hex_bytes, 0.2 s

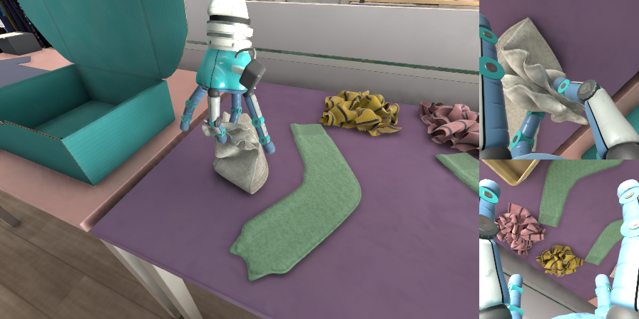R 469 -84 159, 0 100 0, -93 0 37, 126, tips 0 -73 123, 72 0 123, 0 72 123, -72 0 123. L -27 199 279, -10 97 -23, -41 -25 -88, 5, tips 0 2 122, 80 0 120, 0 -17 120, -75 0 122. Base. Head 22 42. Camera 1090, 0 67 74, 100 0 0

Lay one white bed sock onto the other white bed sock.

8008008008008008000008008008008008008008008008008008008008107458257878097D8FFF800800800800800800800800800800800800800800800800800
